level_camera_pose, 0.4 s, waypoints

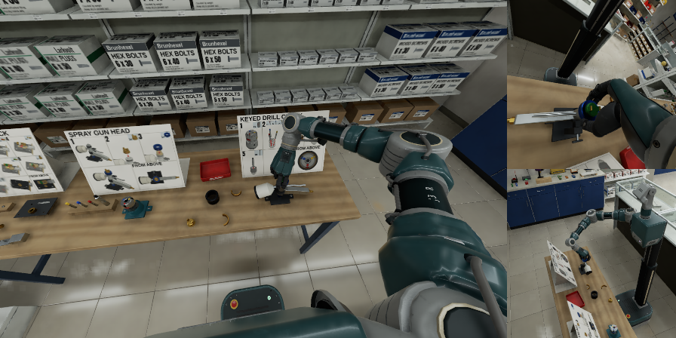R 118 563 380, 0 100 0, -38 0 -92, 37, tips 17 21 124, 24 73 125, 7 74 125, -10 43 56, -22 42 51. Base. Head -8 52. Camera 709, 0 79 61, 100 0 0
R529641345500600500462500408037t500500500i500500500m500500500r500500500l500500500 B500500500 E500500

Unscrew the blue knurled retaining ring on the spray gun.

R529641345500600500516500401023t499532489i498484496m499484495
